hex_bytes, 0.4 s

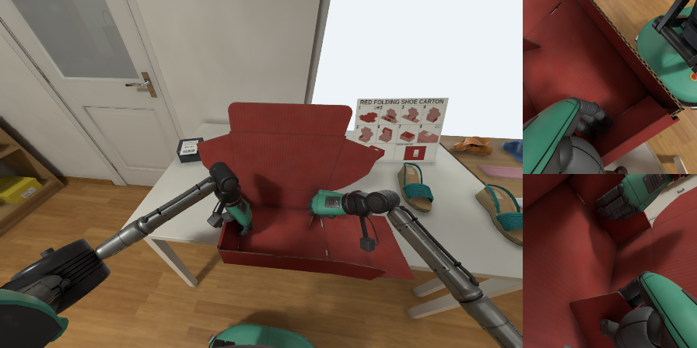R 184 513 342, 5 93 36, -96 -5 26, 0, tips 16 45 123, 19 58 126, 4 53 126, -13 48 121, -28 48 108. L -111 518 297, -53 85 6, -84 -53 8, 56, tips 15 -18 124, 21 -88 125, 4 -90 125, -12 -85 122, -28 -81 109. Base. Head 7 39. Camera 1357, -1 69 73, 100 1 0

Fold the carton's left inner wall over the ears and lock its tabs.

800800800800800800FFF8008008008008008008008008008008008008008008007FB7B27DF9A37FA8129C5800800800800800800800800800800800800800800800800800800800800
